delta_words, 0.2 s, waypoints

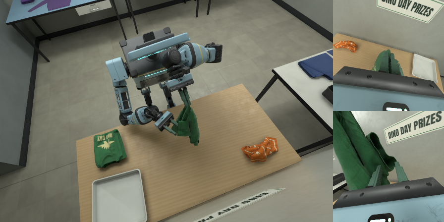R 1 774 313, 73 -17 -66, -67 1 -74, 35. L 52 595 371, 32 57 -75, -92 0 -39, 4. Base. Camera 1131, -6 87 49, 100 7 0

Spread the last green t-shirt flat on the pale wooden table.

R right 4 down 1 near 4 L right 0 open 2 B500500500
